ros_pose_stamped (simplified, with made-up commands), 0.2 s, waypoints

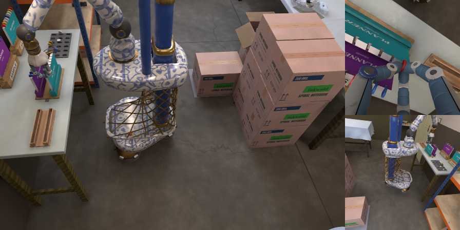R 448 150 921, 0 -1 -100, 0 100 -1, 0, tips 0 -8 145, 5 5 144, -5 5 145. Base. Camera -14 1177 1915, -12 -58 -80, -99 13 6
pose: {position: {x: 0.4482, y: 0.1504, z: 0.9211}, orientation: {x: 0.000, y: -1.000, z: 0.003, w: 0.002}}
gripper: {position: 0.0000}
thumb: {thumb_x: 0.0000, thumb_y: -0.0084, thumb_z: 0.1448}
index: {index_x: 0.0052, index_y: 0.0052, index_z: 0.1444}
middle: {middle_x: -0.0046, middle_y: 0.0052, middle_z: 0.1448}
base: {forward: 0.0000, left: 0.0000, turn_left: 0.000}

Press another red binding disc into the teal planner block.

pose: {position: {x: 0.4480, y: 0.1505, z: 0.9116}, orientation: {x: 0.000, y: -1.000, z: 0.003, w: 0.005}}
gripper: {position: 0.0396}
thumb: {thumb_x: 0.0000, thumb_y: 0.0198, thumb_z: 0.1245}
index: {index_x: -0.0268, index_y: -0.0148, index_z: 0.1115}
middle: {middle_x: 0.0282, middle_y: -0.0168, middle_z: 0.1099}
base: {forward: 0.0001, left: 0.0001, turn_left: 0.001}
